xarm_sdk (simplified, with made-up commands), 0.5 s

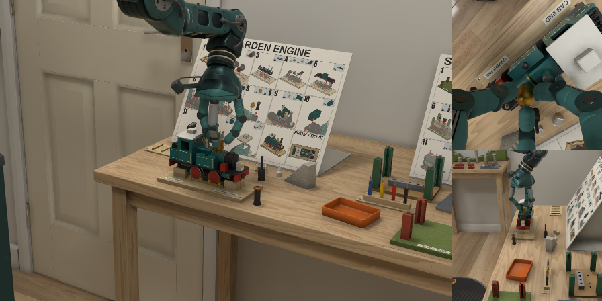R 517 7 915, 0 0 -100, 87 49 0, 22, tips 0 -20 152, 16 9 152, -17 10 153. Base. Camera -600 -1058 1433, 69 64 -33, 69 -73 2
arm.set_servo_cartesian([517.0, 7.2, 915.4, 179.9, 0.1, 119.6])
arm.set_gripper_position(124)
arm.move_thumb(0.0, -19.6, 152.3)
arm.move_index(15.7, 9.0, 152.0)
arm.move_middle(-16.9, 9.8, 152.5)
base.move(0.0, 0.0, 0.0)

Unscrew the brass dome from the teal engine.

arm.set_servo_cartesian([518.0, 6.9, 915.5, 179.9, -0.1, 62.6])
arm.set_gripper_position(129)
arm.move_thumb(0.0, -19.9, 152.3)
arm.move_index(17.1, 9.4, 152.4)
arm.move_middle(-16.2, 9.4, 152.5)
base.move(0.2, 0.0, 0.0)
